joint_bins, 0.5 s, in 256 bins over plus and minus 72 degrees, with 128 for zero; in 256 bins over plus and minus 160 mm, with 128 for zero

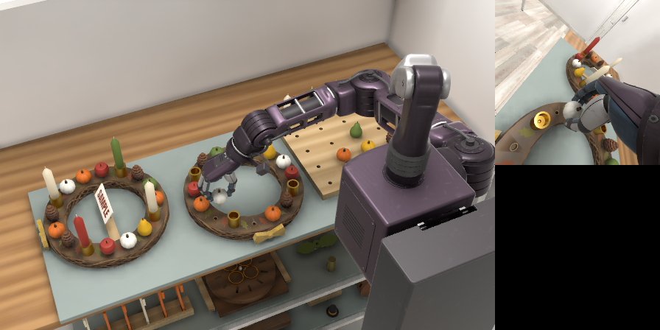R joints 81 3 -93 96 -112 53 -159, 398 207 983, 0 -1 -100, 23 97 -1, 30, tips 12 18 105, 20 60 105, 5 60 105, -8 36 47, -18 35 43. Torso joints 720. Base. Camera -514 516 2074, 64 -27 -72, -40 -92 -1

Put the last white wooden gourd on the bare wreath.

124 125 125 122 128 123 121 46 127 127 128 128 129 128 128 129 128 128 128 128 128 128 128 128 128 128 128
